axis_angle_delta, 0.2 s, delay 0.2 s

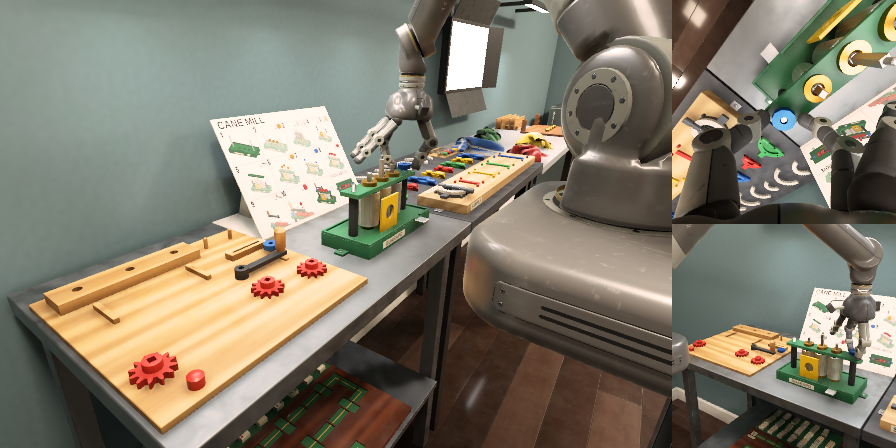R 550 -372 157, 2 1 -100, 67 74 2, 37, tips 0 -31 176, 30 125 157, 0 29 178, -30 124 157. Base. Camera 26 496 384, 61 -70 -37, -75 -66 0

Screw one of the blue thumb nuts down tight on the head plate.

position: 0.0 -0.1 0.1; rotation: 0.02 0.04 1.00 11.1; gripper: 3.8; thumb: 0.0 0.0 0.0; index: 0.0 0.0 0.0; middle: 0.0 0.0 0.0; ring: 0.0 0.0 0.0
